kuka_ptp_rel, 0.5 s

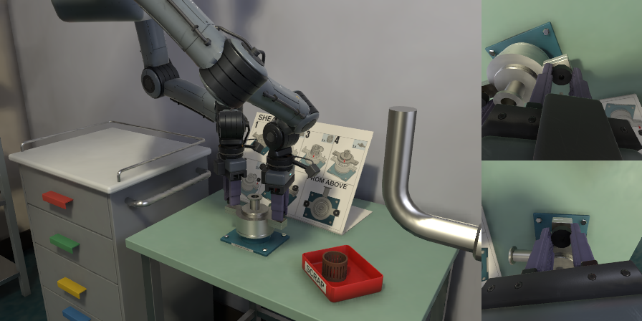R joints 42 20 -82 73 -64 -39 -23, 389 -91 102, 0 0 -100, -45 -89 0, 28. L joints 2 8 -45 87 -47 -80 -69, 272 7 105, -1 0 -100, -34 94 0, 29. Torso joints 688. Base. Camera 218 -1106 593, 7 94 -32, 100 -8 -1

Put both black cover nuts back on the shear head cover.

R: PTP_REL {A1 -10.24, A2 -1.30, A3 17.30, A4 -0.40, A5 -3.02, A6 -11.16, A7 49.43}
R: GRIP(19.7)
L: PTP_REL {A1 13.29, A2 3.08, A3 -14.22, A4 -3.78, A5 -18.91, A6 10.51, A7 -29.63}
L: GRIP(19.9)
